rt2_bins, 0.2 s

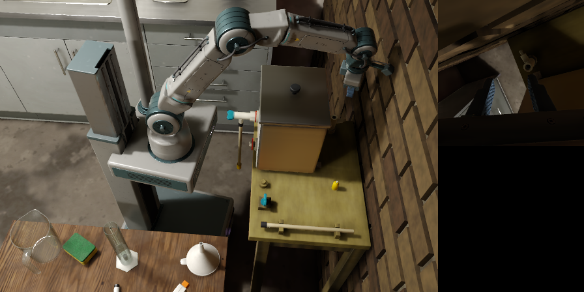R 620 221 1098, 10 28 -96, -15 -95 -29, 46. Base. Camera 453 -789 2021, -16 58 -80, 97 25 -2

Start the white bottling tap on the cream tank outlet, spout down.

0 125 131 98 120 152 87 149 128 128 128
